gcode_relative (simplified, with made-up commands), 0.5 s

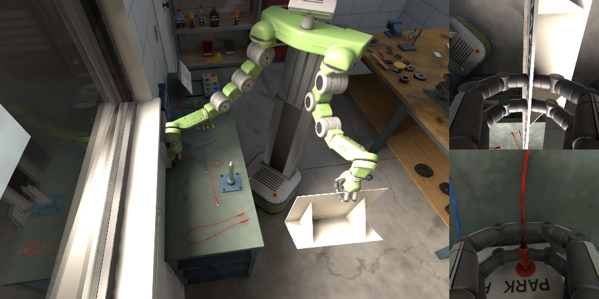R 622 -376 46, 4 -3 -100, 72 69 1, 0, tips 19 -6 130, 18 5 130, -18 10 129, -18 -11 128. L 366 493 240, 0 1 -100, 70 72 1, 0, tips 18 13 129, 18 -2 128, -18 -2 129, -18 13 129. Base. Camera 1126 437 1250, -48 -41 -78, -64 77 -1

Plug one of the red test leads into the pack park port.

T1 G91 G1 X9.1 Y-7.5 Z1.9
T2 G91 G1 X-0.2 Y0.4 Z-0.1
M100 (base) -0.3 0.2 0.0
